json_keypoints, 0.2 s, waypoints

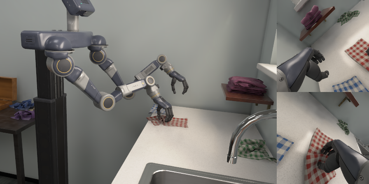R 521 178 925, -1 -4 -100, 99 -15 0, 35, tips 14 24 124, 21 75 125, 4 72 125, -12 68 122, -28 70 109. L 582 356 1053, 9 -1 -100, -99 8 -9, 39, tips 15 -20 124, 21 -74 125, 4 -74 125, -13 -75 122, -28 -77 109. Base. Camera 689 -1188 1442, -23 94 -25, 97 25 5
{"right": {"points": [521.6, 181.9, 1045.3, 493.8, 181.5, 925.4, 548.1, 173.5, 925.4], "thumb": [14.4, 23.5, 124.0], "index": [21.1, 75.0, 124.9], "middle": [4.1, 71.8, 124.9], "ring": [-12.4, 68.5, 122.0], "little": [-27.9, 70.0, 109.1]}, "left": {"points": [570.8, 357.0, 1172.7, 552.2, 358.4, 1050.5, 611.2, 353.4, 1055.9], "thumb": [15.0, -19.9, 124.1], "index": [20.7, -74.2, 124.9], "middle": [4.0, -74.4, 125.3], "ring": [-12.8, -74.7, 121.6], "little": [-27.9, -76.6, 109.0]}, "base": [0.0, 0.0, 0.000]}

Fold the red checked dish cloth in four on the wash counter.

{"right": {"points": [521.0, 182.2, 1041.5, 485.3, 182.6, 921.8, 553.6, 172.6, 921.3], "thumb": [15.4, 12.5, 125.0], "index": [21.1, 82.1, 125.9], "middle": [4.1, 80.8, 125.9], "ring": [-12.4, 79.5, 123.0], "little": [-27.9, 79.0, 110.1]}, "left": {"points": [570.9, 356.9, 1172.6, 552.3, 358.4, 1050.4, 611.3, 353.3, 1055.8], "thumb": [15.1, -19.7, 124.1], "index": [20.6, -74.3, 124.8], "middle": [4.1, -74.8, 125.2], "ring": [-12.8, -74.7, 121.5], "little": [-27.9, -76.8, 108.9]}}
